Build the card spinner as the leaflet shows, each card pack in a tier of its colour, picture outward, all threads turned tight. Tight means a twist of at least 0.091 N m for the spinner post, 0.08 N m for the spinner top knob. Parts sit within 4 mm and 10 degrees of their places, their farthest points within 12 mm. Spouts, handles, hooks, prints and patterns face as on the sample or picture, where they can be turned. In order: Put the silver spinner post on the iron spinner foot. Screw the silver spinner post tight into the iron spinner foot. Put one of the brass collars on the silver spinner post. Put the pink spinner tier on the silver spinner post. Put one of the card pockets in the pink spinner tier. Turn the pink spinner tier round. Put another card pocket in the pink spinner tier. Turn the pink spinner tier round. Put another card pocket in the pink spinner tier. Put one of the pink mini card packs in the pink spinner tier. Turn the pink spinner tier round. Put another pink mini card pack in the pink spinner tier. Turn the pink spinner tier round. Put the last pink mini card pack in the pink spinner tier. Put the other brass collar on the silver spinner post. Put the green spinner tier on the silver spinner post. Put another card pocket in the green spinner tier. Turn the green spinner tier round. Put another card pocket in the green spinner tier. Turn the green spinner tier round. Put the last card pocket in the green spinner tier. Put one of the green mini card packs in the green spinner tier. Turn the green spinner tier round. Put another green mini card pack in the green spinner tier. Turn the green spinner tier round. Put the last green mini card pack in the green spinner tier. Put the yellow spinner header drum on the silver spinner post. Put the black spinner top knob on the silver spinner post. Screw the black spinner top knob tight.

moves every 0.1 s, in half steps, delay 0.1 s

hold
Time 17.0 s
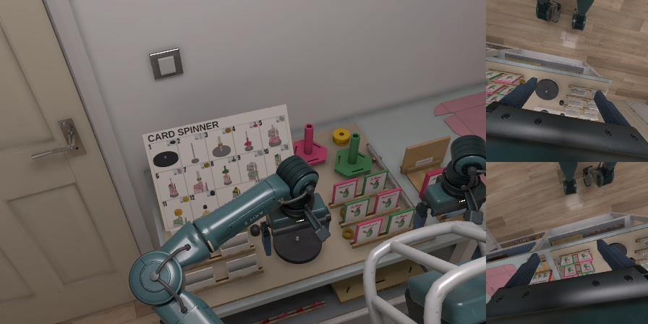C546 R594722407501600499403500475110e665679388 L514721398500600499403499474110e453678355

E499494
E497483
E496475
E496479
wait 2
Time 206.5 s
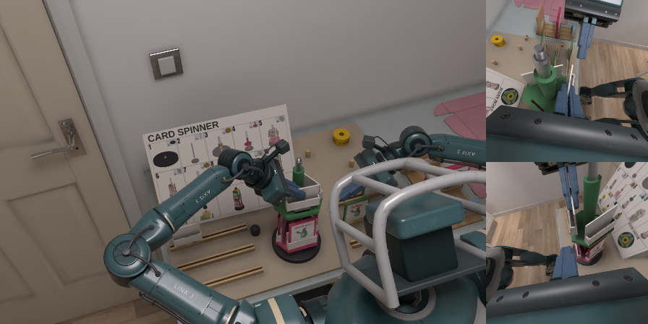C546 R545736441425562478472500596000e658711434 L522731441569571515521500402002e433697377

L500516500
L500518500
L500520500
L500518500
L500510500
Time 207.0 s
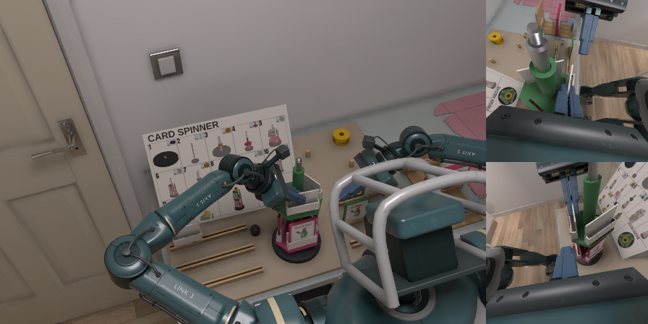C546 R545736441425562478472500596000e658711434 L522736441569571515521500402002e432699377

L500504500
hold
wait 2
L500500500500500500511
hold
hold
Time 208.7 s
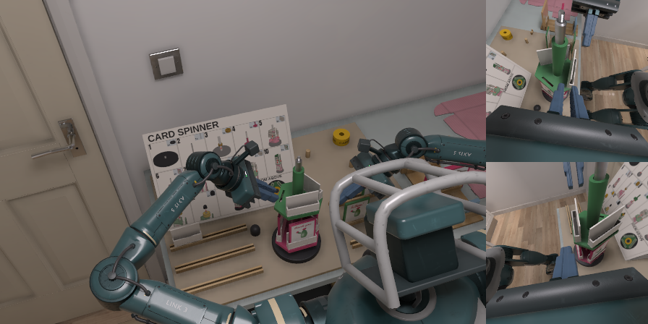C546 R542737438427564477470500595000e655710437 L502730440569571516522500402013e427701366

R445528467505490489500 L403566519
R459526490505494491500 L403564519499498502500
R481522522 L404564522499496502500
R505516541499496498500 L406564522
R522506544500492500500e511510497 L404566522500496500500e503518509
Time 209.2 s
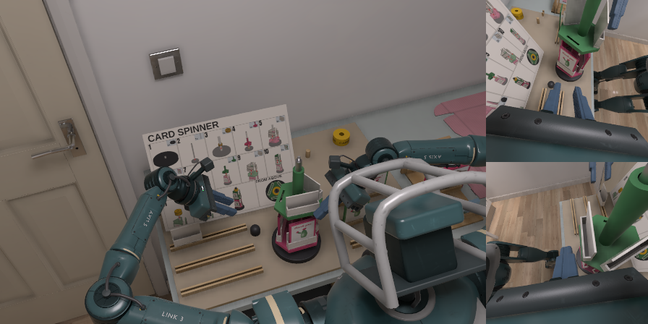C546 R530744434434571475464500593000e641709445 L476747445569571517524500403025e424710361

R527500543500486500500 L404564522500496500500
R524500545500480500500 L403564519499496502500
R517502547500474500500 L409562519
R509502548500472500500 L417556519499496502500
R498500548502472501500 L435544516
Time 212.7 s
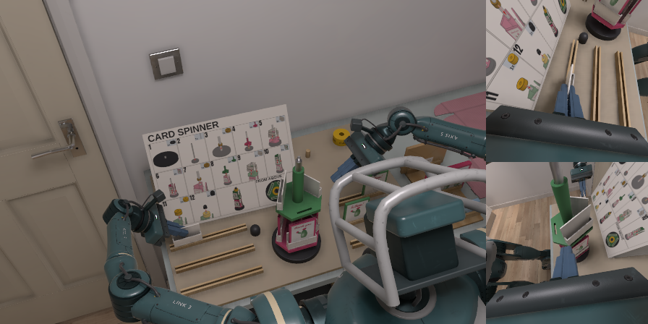C546 R543736453428566477469500595000e651711439 L443783453568571520529499404002e429723373

R504502445e527498481
R502500465499498504500
R501500484
hold
hold
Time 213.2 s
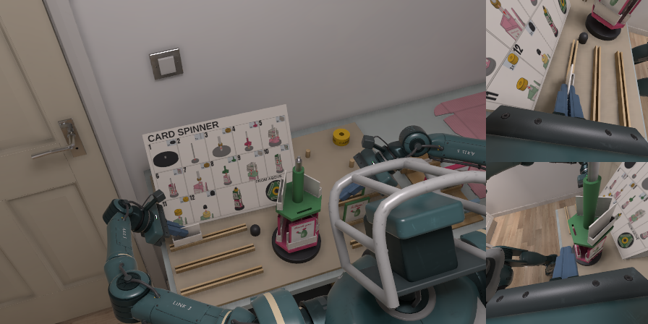C546 R545736441425562478472500596000e658711434 L443783453568571520529499404002e429724373

hold
hold
L500488500
L500470500
L502444501
L509424497e489462480
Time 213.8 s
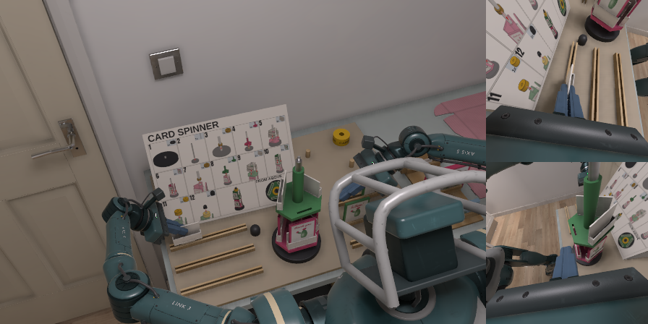C546 R545736441425562477471500596000e658711435 L443780453568571520529499404002e428723372

L536420485e484458462
L561428476
L578438469501498498500
L585442467
L587444465
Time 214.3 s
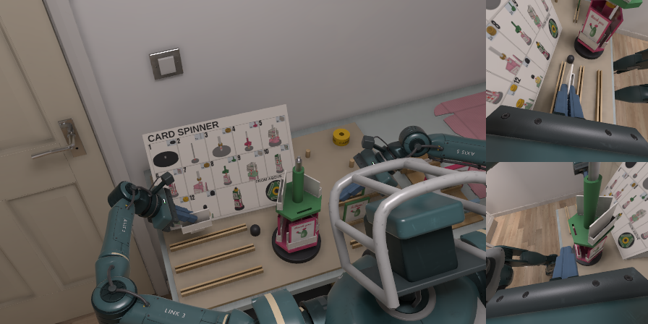C546 R545736441425562477471500596000e658711435 L454761449567571521530500405002e424714362

L589444466
L589444466500498500500
L587444465
L587444465499498498500e501476490
L587444467
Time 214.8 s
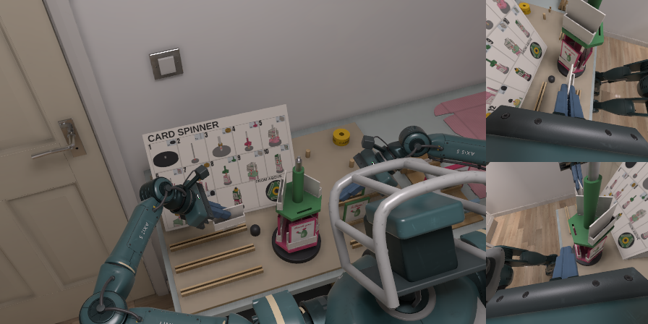C546 R545736441425562477471500596000e658711435 L478745440566571523532501405002e423710354

L589446468501498498500
L588450472
L584462485
R500500500 L576474504
L572488519
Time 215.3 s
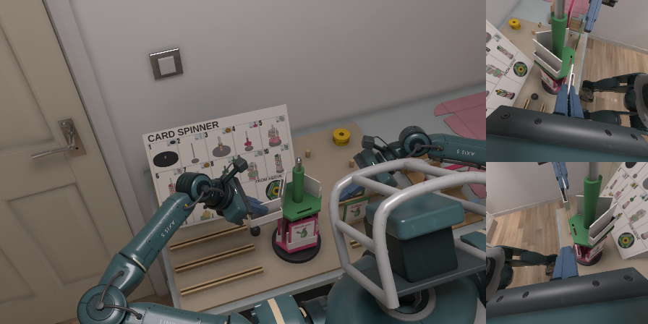C546 R545736441425562477471500596000e658711435 L501732432566571524533500406002e424703356

L567496528e522472559
L563502533500498500500
L559504532
L546504526
L532502520
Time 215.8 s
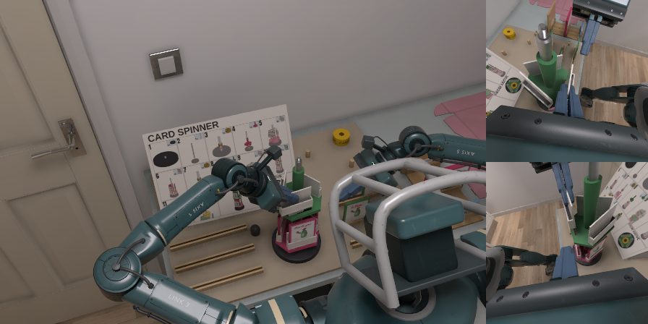C546 R545736441425562477471500596000e658711435 L519731439566571524534500406002e430697371

L516500509
hold
hold
hold
hold
hold
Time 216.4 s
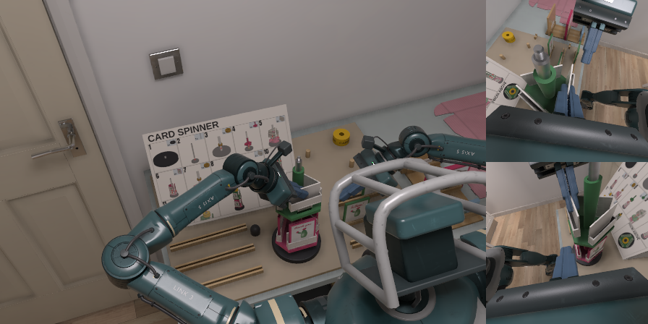C546 R545736441425562477471500596000e658711435 L523731442566571524534500406002e432696376

hold
L500506500
L498512501
L498516499
L500518500
L502520501
L500520500
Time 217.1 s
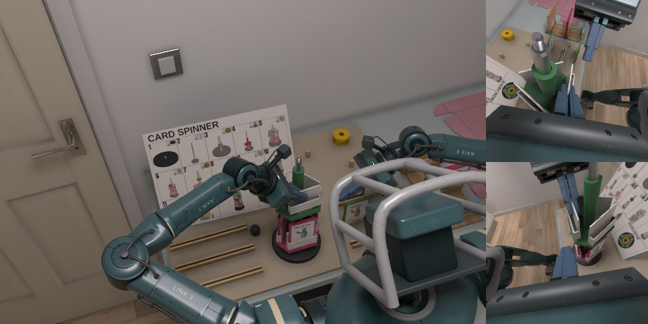C546 R545736441425562477471500596000e658711435 L523734442566571524534500406002e432697376

hold
hold
L500500500
hold
hold
L500500500500500500511
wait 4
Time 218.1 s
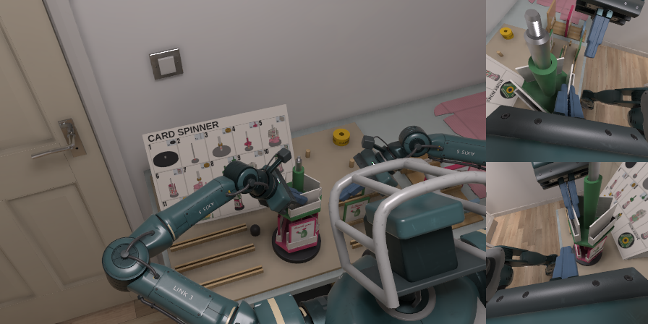C546 R545736441425562477471500596000e658711435 L523737442566571524534500406002e432698376

hold
hold
hold
R506504502 L498496499
R515510505 L494486498
R533520510501500498500 L485470494
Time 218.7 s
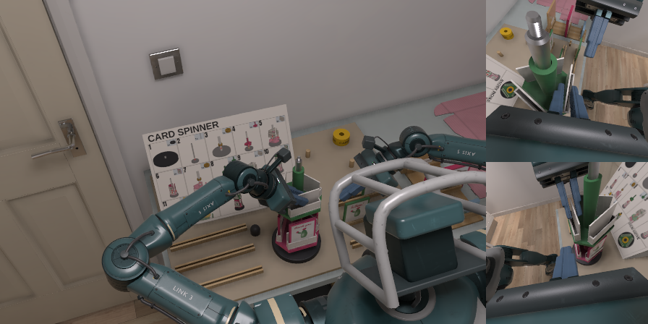C546 R545736441425562477471500596000e658711434 L523736442566571524534500406013e432698376

R552532515501502496500 L472456490
R568544522502502494529 L454458480501502498500
R584552527502500494500 L434478468501502496500e471514435
R591558529502500494500 L435504458502504492500
R592558527502500492500 L454526451504508487500
